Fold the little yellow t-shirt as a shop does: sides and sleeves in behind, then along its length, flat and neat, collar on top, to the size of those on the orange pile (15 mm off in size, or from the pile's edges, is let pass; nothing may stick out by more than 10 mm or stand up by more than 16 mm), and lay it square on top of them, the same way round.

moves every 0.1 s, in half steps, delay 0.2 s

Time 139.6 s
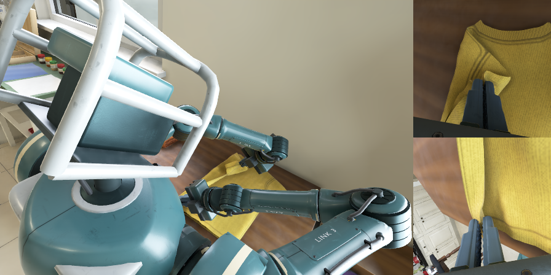C534 R496648377439564546552576461005e585578317 L551647424470578555565559452002e494588389

hold
hold
hold
hold
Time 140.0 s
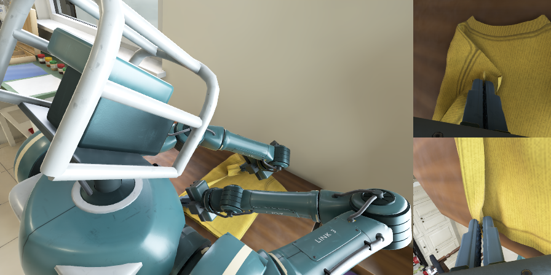C534 R496649377439564546552576461005e585578317 L551650424468576556563561453002e496592387

hold
R499500499500500503500 L496480504499500499500
R497498500 L488458508496500496500
R497494503 L479440516492500491500
R496492504 L473438521488500487500
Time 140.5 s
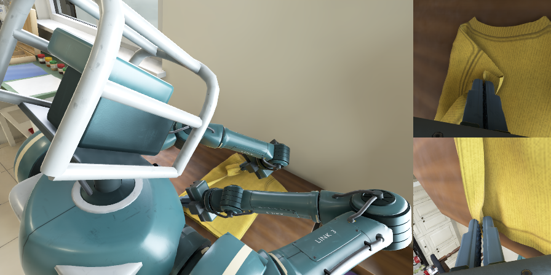C534 R496649377438564546551577461005e586578316 L550646425470577556564560452002e494588391

R496490504 L463440528487500482500
R493490504 L456450531487500482500
R491492505 L447462537487500482500
R491496505 L444476539486500481500
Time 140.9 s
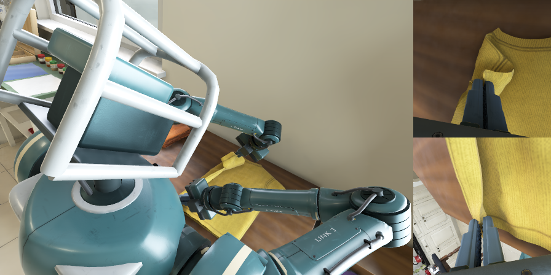C534 R495647378438564546551577461005e585576317 L543634430479585548570548447002e481574405

R494498505 L444492539485500484500
R496498504 L450506537487500485500
R497498503 L460514530491500487500
L472516522495500491500
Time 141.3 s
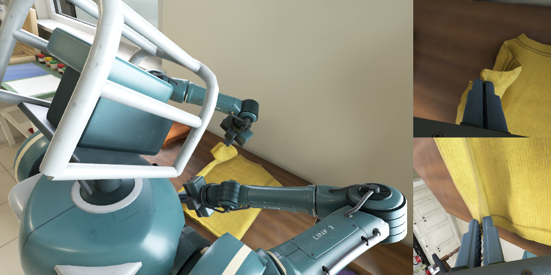C534 R494646379438564546551577461005e584576319 L532632438490591539575533443002e463570417

L496506504499500499500
R503500497 L519494486503500506500
R504502496 L540488473508500512500
R506502495 L547492469510498515500
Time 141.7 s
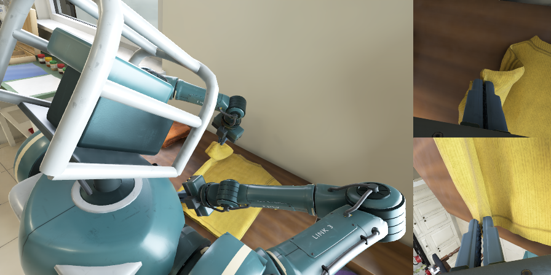C534 R493646379438564546551577461005e584576319 L530633439492592538576530442002e460571419

R506504495 L546502467510500515500
R506504497 L544512469510500515500
R504506496 L543522470513500515500
R506506497 L541532471513500515500
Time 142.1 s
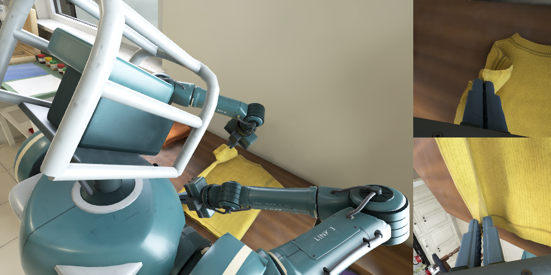C534 R495647378438564546551577461005e585576317 L539633433482588545572542445002e475573410

R504506496 L537538475509500513500
R506506497 L532542479508500512500
R504508496 L528544483509500510500
R503508497 L522544486509502510500
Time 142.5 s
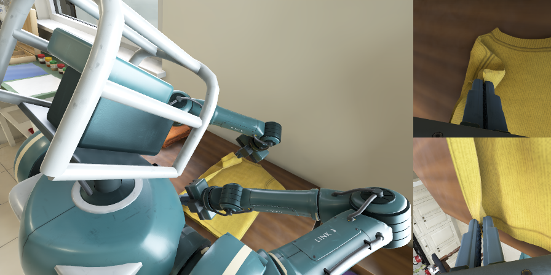C534 R496648377438564546551577461005e585577317 L547640428474582551568553449002e488581398

R501506499 L516542488508502509500
R501504499 L510536491
L504522496503500503500
L503508500
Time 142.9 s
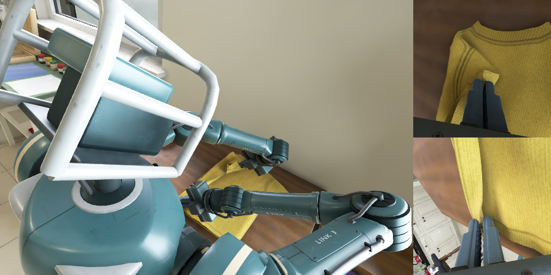C534 R496649377438564546551577461005e586579316 L551649425469577555564560452002e495590389

R500500500
hold
hold
hold
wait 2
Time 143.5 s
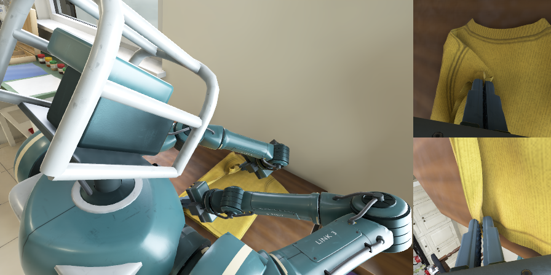C534 R496649377438564546551577461005e586579316 L551650425469577556563561452002e495592388

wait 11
R499498501500500500511 L499498501500500500514
R497496503 L496496504
R497494503 L494494505
R499494501 L496494504
R504494496 L503494497
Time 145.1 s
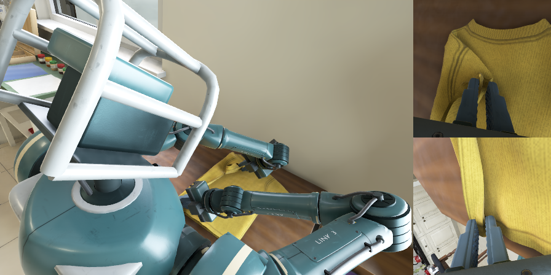C534 R496649377438564546551577461016e586578316 L551649425469577556563561452016e495591389

R512496492 L510496491
R519496488 L515498487e507522483
R519498486 L510498491
R512498489 Le502526496
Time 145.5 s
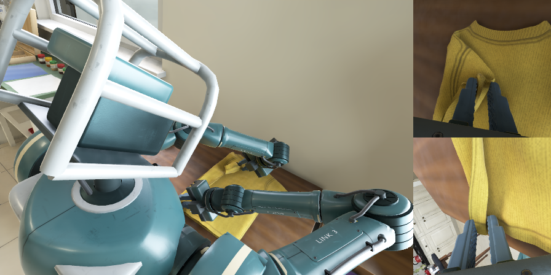C534 R497648376438564546551577461016e586576314 L552648424469577556563561452016e496592387

R506500495 Le500518500
Le497516503
hold
hold
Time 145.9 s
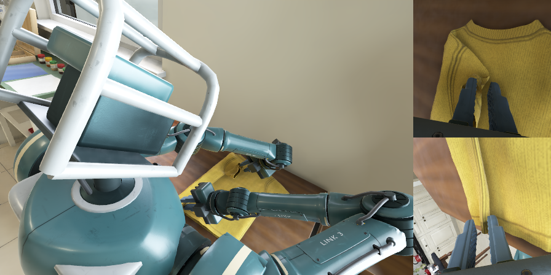C534 R500647374438564546551577461016e586574312 L553648424469577556563561452016e496594387

L500500500500500500500
L500500500
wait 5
Re506514495
R499498501e513532488
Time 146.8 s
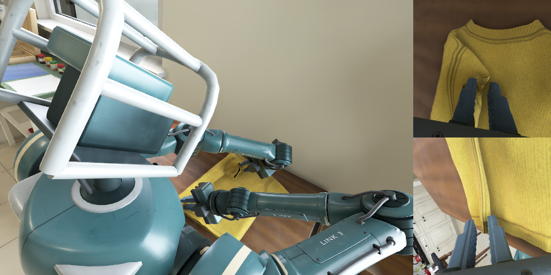C534 R500647374438564546551577461016e586574312 L553648424469577556563561452016e496595387

Re517546483
R501500501e517554480
R501500501e515554481
R501498501501500499500e512560481
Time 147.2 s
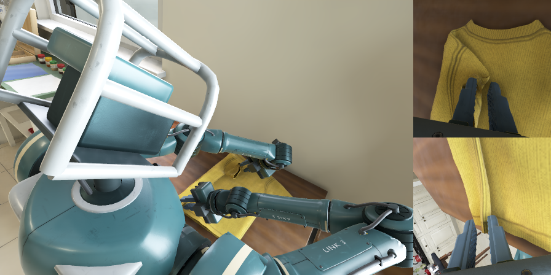C534 R500647374438564546551577461016e589582309 L553648424469577556564560452016e496596387

Re511564479
R501500499e508558479 L501502499499500496500
R507502496e507528481 L506504495495502486500
R513504491499500499500e507506481 L512504489490504477500
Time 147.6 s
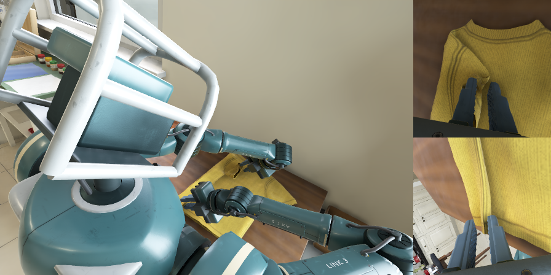C534 R500647374438564546551577461016e592594305 L553648423470577555564560452016e496595388

R516504488 L515504484489504472500
R518502487499500496500 L520502480490504471500
R519500486496500493500 L522502480490504471500
R521502484495500491500 L524504479490504471500
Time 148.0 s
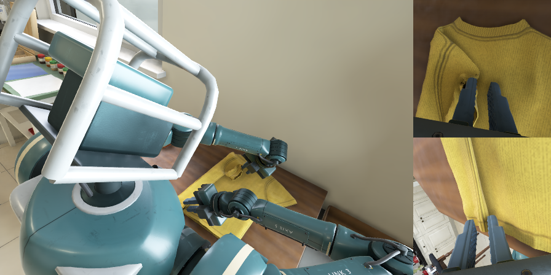C534 R503648372439565545552576461016e593595301 L556649420486585550572544446016e489593398

R524502484492500491500 L524502479489502472500
R525500483492500488500 L524498476486502475500
R524496482488500484500 L520494477486500478500
R527490482486500481503 L515484478486500481503
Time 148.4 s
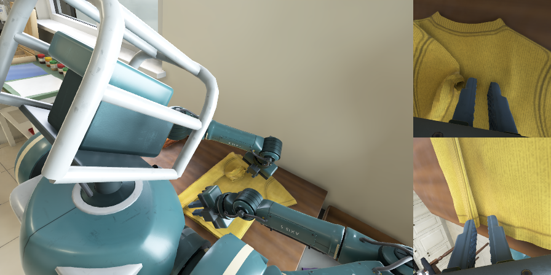C534 R508648369444571542557570457016e593591297 L561649415504590543578524442016e485592404

R529476485483498475500 L508470482485500484500
R539462487480498472503e491436508 L499454484485500486505
R549446489480500472500 L485440486484500488500
R549446489483500475500 L477438489484500491500
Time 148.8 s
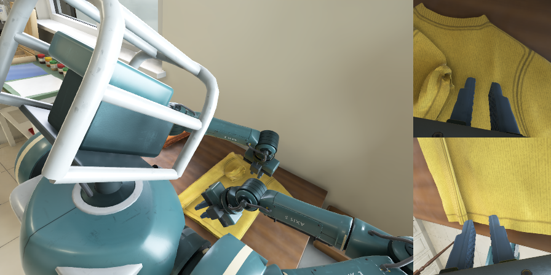C534 R514643365457584532568554450022e592582298 L563643411515593533580508440022e481590408

R529468493490500485500 L483462493
R510490499 L493486498496500498500
L500502500
hold
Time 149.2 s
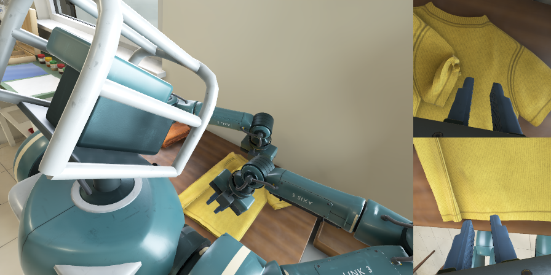C534 R521635363466591525573542446022e591575297 L559635410520594526580500440022e476586413

hold
R528496499499504499500 L494498505499502501500
R558492499495508497503 L487496512497504503497
R578488503493510495500 L483494517497506503500
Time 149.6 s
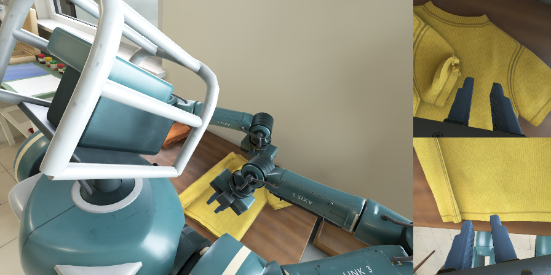C534 R522635363467591525573541445022e591575295 L559635410520595525580500440022e475586413

R586488509492512494500 L482496519497506503497
R595490517492514491500e502496472 L483498523497508503500
R601492523489516491500e499490484 L482498524497508503497
R604494533489518491500 L481500527497508503500
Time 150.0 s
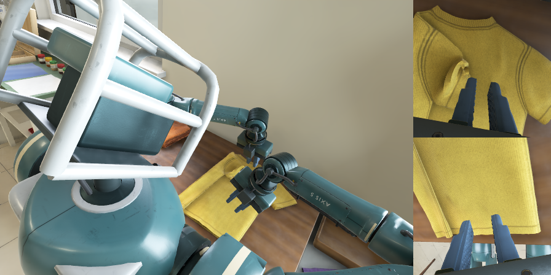C534 R540633365472593522569536437025e592576287 L555634414519596523577500436016e472586416

R603498540489518491503 L481504527496510504497
R601504547488518489500 L483508529494510503500
R595508552488520489500 L484512527494510503500
R586514554488520489500 L486514526494510503500
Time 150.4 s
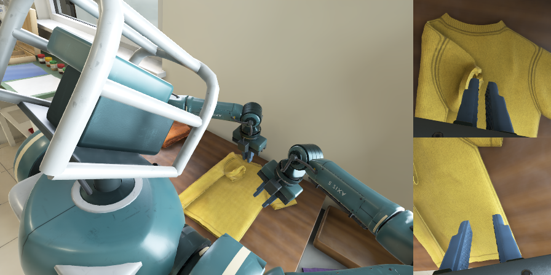C534 R562632372480596518562526426028e592575290 L552635420519597518572499431010e467587419

R578518554488520489500e488494559 L490518522496510504500
R567524551488518489500e485494561 L492524521496510504500
R555526547489518488503 L492528518496510504503
R545530538491518490500 L492528515497510503500
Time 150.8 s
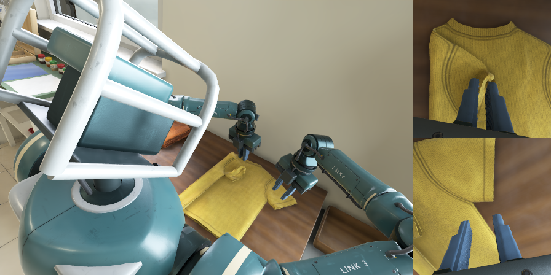C534 R578635382489599511552515416028e590575302 L549639425517598513567498426010e465590420

R535532533492516491500 L495530510497510503495
R526532523491514492500 L495532507496508501500
R516530515492514491500 L498530504496506501500
R509528508493512493500 L498528504497506503500
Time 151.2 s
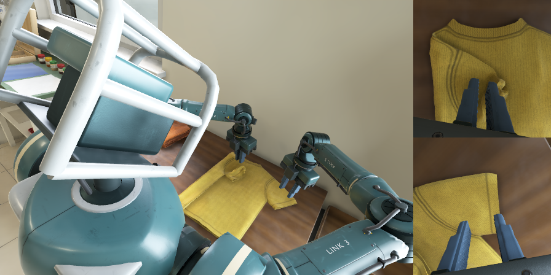C534 R586642389496600504543505410031e587577313 L548645427516598509562497422006e464593421

R504526504495510494500 L500524500499506501500
R503516503 L500516500
hold
hold
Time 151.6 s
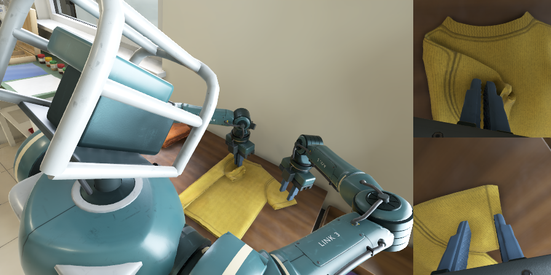C534 R588647390500600500536500407031e586579317 L548650427516598507559497419006e464596421

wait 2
L500500500
L500502500
hold
L500504500
hold
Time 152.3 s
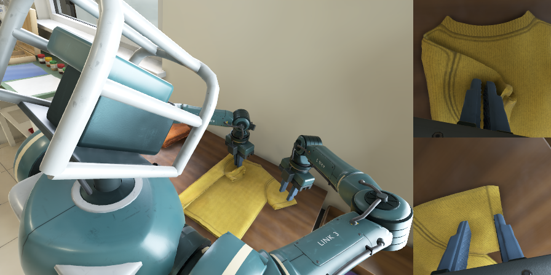C534 R588647390500600500536500407031e586579317 L548650427516598507559497420006e464596421

L500504500
hold
L501504501
hold
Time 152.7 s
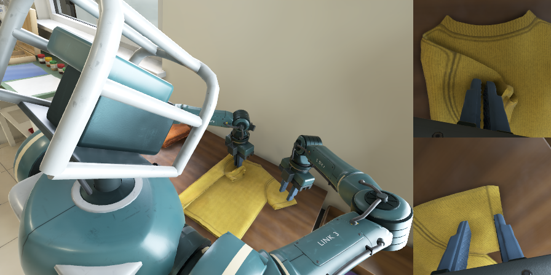C534 R588647390500600500536500407031e586579316 L548651427516598507559497420006e464596421

hold
hold
L500500497500500500510
L503502495
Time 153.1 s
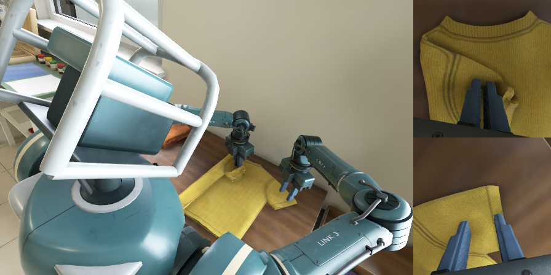C534 R588647390500600500536500407031e586579316 L548651428516598507559497420006e465596421

L506502492500500500514
L508504491
L508504491500500500511
L508504491
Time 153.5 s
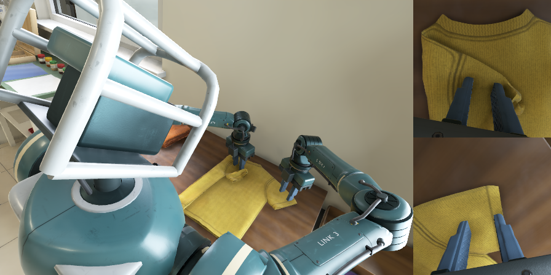C534 R588647390500600500536500407031e586579316 L549651426516598507559497420026e466596420

L508502491500500500511
L508502491
L508502491500500500512
L509504492
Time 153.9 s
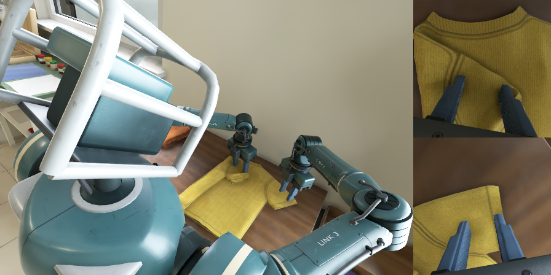C534 R588647390500600500536500407031e586579317 L551652424516598507559497420046e467597419

L509504492500500500512
L508502491
L505502490500500500511
L508502491
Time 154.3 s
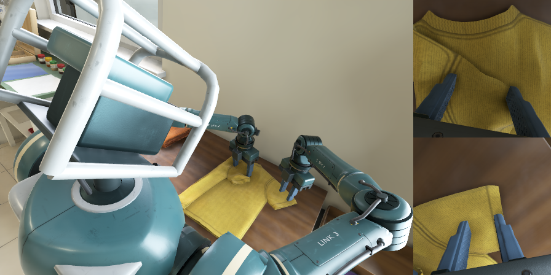C534 R588647390500600500536500407031e586579317 L552652422516598508559497420066e469597418

L508502491500500500511
L508502491
L506502492
hold
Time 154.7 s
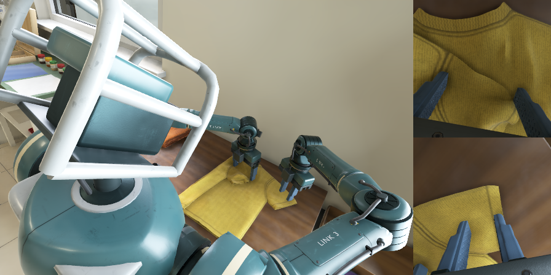C534 R588647390500600500536500407031e586579317 L554652420516598508559497420086e470597417

hold
hold
R500508497
R503516495
R503520495499500501500
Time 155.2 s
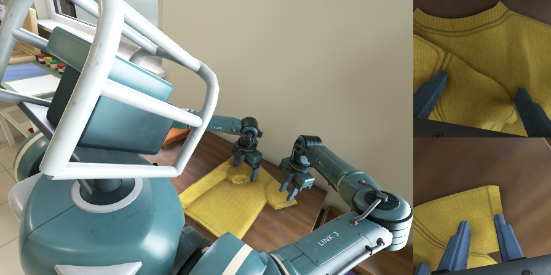C534 R588647390500600500536500407031e586579316 L554652420515598508559497420086e471597417

R502518496
R500512497
hold
hold
